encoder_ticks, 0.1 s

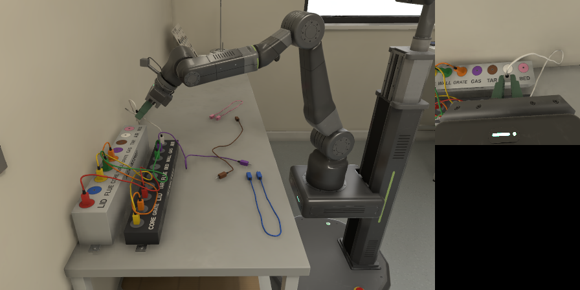R joints -16 31 68 -16 42 24, 733 89 176, 66 0 -75, 1 -100 1, 13. Torso joints 253. Base. Camera 494 1053 567, -1 -89 -46, -100 1 0
1862,2398,2819,1862,2531,2317,13,253,0,0,2048

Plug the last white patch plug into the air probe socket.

1870,2443,2806,1821,2459,2362,0,253,0,0,2048
